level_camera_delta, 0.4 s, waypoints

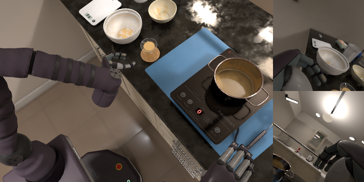R 163 606 64, 54 64 54, 46 -77 45, 50, tips 15 9 140, 21 74 140, 4 74 140, -12 75 136, -27 77 121. L -158 753 495, 56 53 63, 77 -6 -64, 43, tips 13 6 139, 23 -52 141, 6 -52 140, -9 -34 64, -22 -33 57. Camera 895, -13 91 40, 99 14 0

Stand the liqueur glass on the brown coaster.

R500500500t500500500i500500500m500500500r500500500l500500500 L498495497500500500502t500501500i500499500m500499500r500500500l500500500
